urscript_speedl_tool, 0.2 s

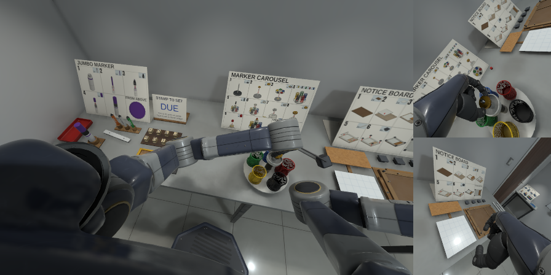R 586 428 101, 3 99 13, 90 -9 42, 22, tips 17 21 107, 17 72 108, 6 44 74, -10 40 66, -21 39 60. L 266 491 289, 0 100 0, -66 0 -75, 10, tips 3 -30 124, 25 -63 125, 6 -45 69, -10 -42 62, -21 -41 56. Base. Camera 681, 0 81 59, 100 0 0

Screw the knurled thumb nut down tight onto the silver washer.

speedl(in_tool([0.000, 0.000, 0.000, 0.00, 0.00, 0.00]), a=5) # right
rq_move(197) # right
set_thumb([0.000, 0.000, 0.000]) # right
set_index([0.000, 0.000, 0.000]) # right
set_middle([0.000, 0.000, 0.000]) # right
set_ring([0.000, 0.000, 0.000]) # right
set_little([0.000, 0.000, 0.000]) # right
speedl(in_tool([0.000, 0.000, 0.000, 0.00, 0.00, 0.00]), a=5) # left
rq_move(255) # left
set_thumb([0.003, -0.010, 0.005]) # left
set_index([0.004, 0.005, 0.005]) # left
set_middle([0.000, 0.000, 0.000]) # left
set_ring([0.000, 0.000, 0.000]) # left
set_little([0.000, 0.000, 0.000]) # left
set_base([0.000, 0.000, 0.00])
